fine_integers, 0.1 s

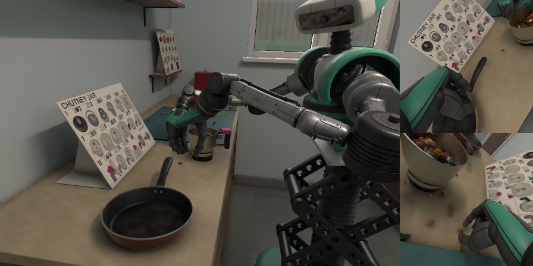R 611 -145 826, 2 -1 -100, 25 97 0, 7, tips 15 31 124, 16 62 126, 6 43 74, -10 40 66, -21 39 59. L 477 271 957, 0 0 -100, -90 43 0, 24, tips 15 -27 124, 21 -66 125, 4 -66 126, -12 -67 121, -28 -69 109. Base. Camera 342 967 1244, 15 -94 -32, -99 -17 3
61138,-14522,82640,3914,30990,-50,658,1504,3117,12410,1580,6200,12555,646,4349,7414,-966,3999,6578,-2133,3904,5930,47717,27119,95691,-16768,26524,-17,2389,1515,-2731,12449,2112,-6629,12531,397,-6610,12558,-1225,-6682,12135,-2775,-6907,10922,0,0,0

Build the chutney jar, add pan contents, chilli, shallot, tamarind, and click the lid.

61161,-14516,81900,3820,30986,-21,689,1514,3091,12414,1573,6231,12557,644,4341,7414,-976,4017,6585,-2146,3912,5989,47674,27109,95719,-16766,26523,-20,2439,1499,-2697,12449,2183,-6670,12555,398,-6616,12556,-1204,-6676,12199,-2804,-6913,10948,-1,-21,3
